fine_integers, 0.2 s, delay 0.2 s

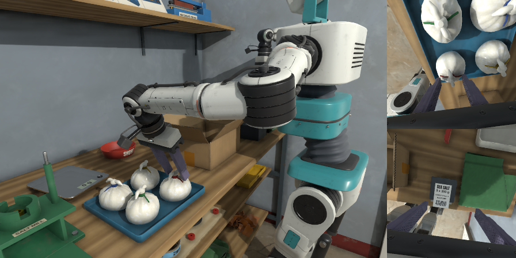R 360 -242 243, 1 0 -100, 13 -99 0, 128. L 274 462 80, 3 -44 -90, 100 7 0, 56. Base. Camera -202 899 400, 65 -71 -28, -74 -67 -3
36014,-24154,24286,31340,2114,81,12800,27446,46150,8047,18914,20354,-4382,5591,0,0,0

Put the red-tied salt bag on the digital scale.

36026,-24141,24317,31341,2113,83,12800,27447,46163,8030,18915,20360,-4391,1591,-1,3,4
